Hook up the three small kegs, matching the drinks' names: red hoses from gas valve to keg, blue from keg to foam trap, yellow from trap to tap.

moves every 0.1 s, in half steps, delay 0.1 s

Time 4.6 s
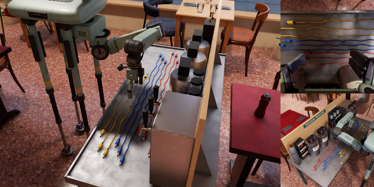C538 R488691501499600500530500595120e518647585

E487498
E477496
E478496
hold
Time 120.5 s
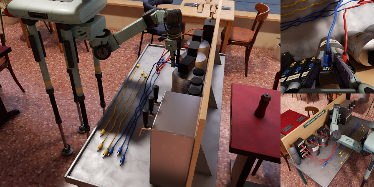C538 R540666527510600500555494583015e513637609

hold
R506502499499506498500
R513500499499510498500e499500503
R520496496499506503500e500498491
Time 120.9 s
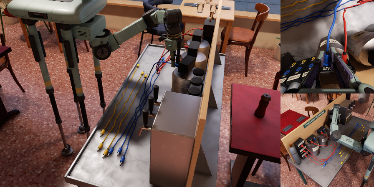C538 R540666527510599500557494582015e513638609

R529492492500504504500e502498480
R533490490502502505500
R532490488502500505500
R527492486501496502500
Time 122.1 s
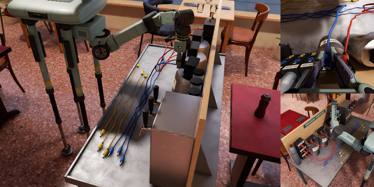C538 R546663518501600504539496592015e513636593

hold
hold
R514504496498500496500
R519506494498498495500
R525508491
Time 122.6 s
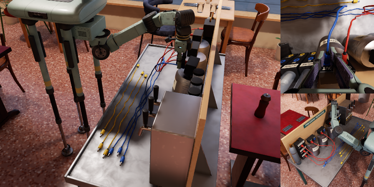C538 R546663518501600505538495592015e513636592

R525508493
R524508494
hold
hold
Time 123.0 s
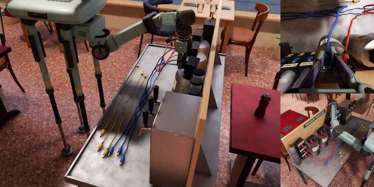C538 R547663518501600505538495592015e513637591

R518506496496502495500e497494508
R513504501497504497500
R509504511498514496500
R506504519498522496500
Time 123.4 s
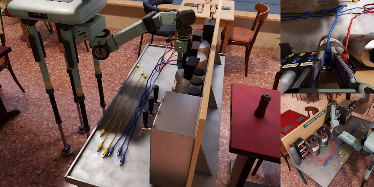C538 R547663519502600504542496591015e513636593

R495508519497518493500
R485514515495510489500
R481516511495504489500
R484514509496502491500
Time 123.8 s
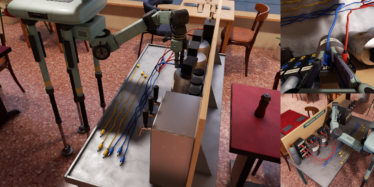C538 R543665522507600502549495587015e513636600

R487510506497498493500
R492504501501496497500
R498500501502496499500
hold
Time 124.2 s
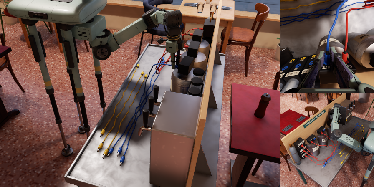C538 R540666523510599501547494588015e513636605

hold
R500500500500498500510
hold
R500500500500500500500
hold
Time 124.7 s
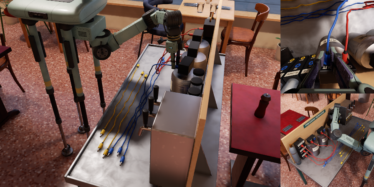C538 R540666523510599501546494589015e513636605

hold
hold
hold
hold
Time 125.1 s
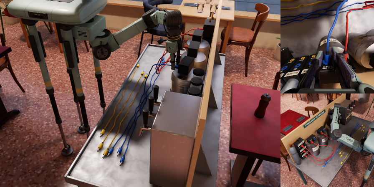C538 R540666523510599501546494588025e512636605

R498498501e495492504
R496496502
R493486505
R485476511500498500500
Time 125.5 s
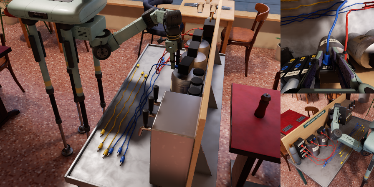C538 R539665523510599501546494588025e512635605

R472466525500492500500
R457460547500488500500
R445460568500482500500e469474564
R436466587500474500500e459474581
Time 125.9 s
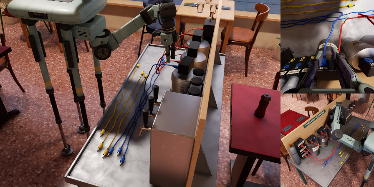C538 R530657533511599501538495592025e507630614

R430472600500470500500e451480593
R435478605499468503500e448490595
R446492611499464503500e446500596
R461510615501460502500e445512598
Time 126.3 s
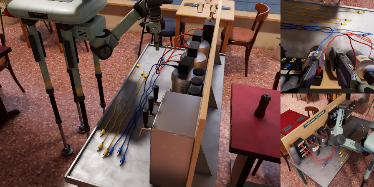C538 R518652553511599502518496598025e499627630

R476528620502456504500e440524598
R491542624502454504500
R500548624501454502500
R502550624500452500500
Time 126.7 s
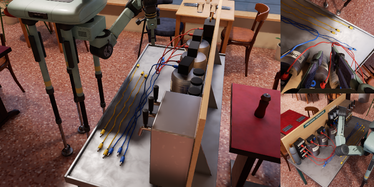C538 R513660582509599506481496598025e482636657

R503554626500450500500e417544580
R501552622501452502500e401526567
R503552621503454501500e391516554
R503552621502454499500e389512542
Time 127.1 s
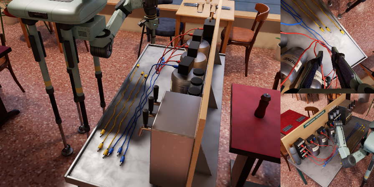C538 R514672610506599508447496585025e461643673

R510556613502456499500e403504527
R521562602502458499500e434512518
R537570589502460499500e470526515
R555580576501464497500e501532513
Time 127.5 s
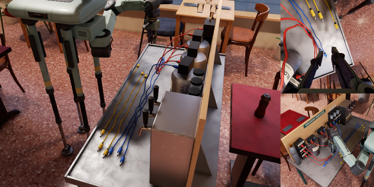C538 R518686633503599510422496563025e446647678

R567588564501468497500e522534510
R572590554501470497500e536534506
R566582545502474499500e538532503
R555568537502480499500e536530502
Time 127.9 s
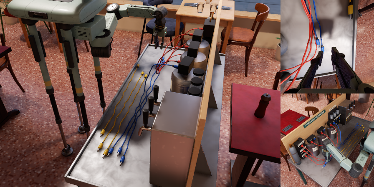C538 R532705645500599511410496544025e452654679

R541546524501486497500e526520500
R525526513501492497500
R512512503
hold
